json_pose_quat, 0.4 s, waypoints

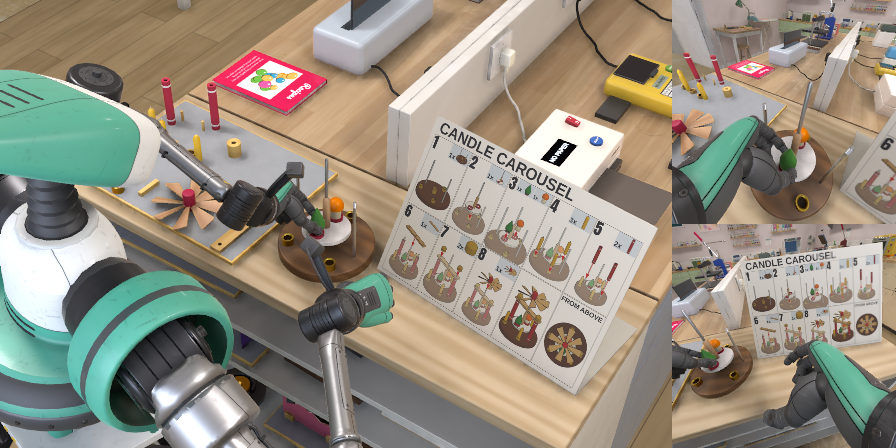R 423 -106 123, 18 65 -74, 97 -26 1, 51, tips 15 1 124, 15 92 126, 6 44 74, -10 40 66, -21 39 60. L 507 95 89, 54 -33 -77, -49 -87 4, 13, tips 15 -26 124, 15 -64 126, 6 -45 63, -10 -42 56, -22 -42 51. Base. Camera -289 -935 1277, 47 57 -68, 77 -64 -1
{"right": {"position": [0.423, -0.106, 0.123], "rotation": [0.215, -0.740, -0.569, -0.288], "gripper": 0.051, "thumb": [0.015, 0.001, 0.124], "index": [0.015, 0.092, 0.126], "middle": [0.006, 0.044, 0.074], "ring": [-0.010, 0.040, 0.066], "little": [-0.021, 0.039, 0.060]}, "left": {"position": [0.507, 0.095, 0.089], "rotation": [0.101, 0.913, -0.233, 0.320], "gripper": 0.013, "thumb": [0.015, -0.026, 0.124], "index": [0.015, -0.064, 0.126], "middle": [0.006, -0.045, 0.063], "ring": [-0.010, -0.042, 0.056], "little": [-0.022, -0.042, 0.051]}, "base": [0.000, 0.000, 0.000]}

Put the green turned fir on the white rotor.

{"right": {"position": [0.423, -0.106, 0.124], "middle": [0.007, 0.043, 0.074]}, "left": {"position": [0.507, 0.096, 0.080], "rotation": [0.104, 0.914, -0.232, 0.317], "gripper": 0.000, "thumb": [0.016, -0.041, 0.120], "index": [0.018, -0.050, 0.122], "ring": [-0.011, -0.042, 0.056], "little": [-0.021, -0.041, 0.051]}}
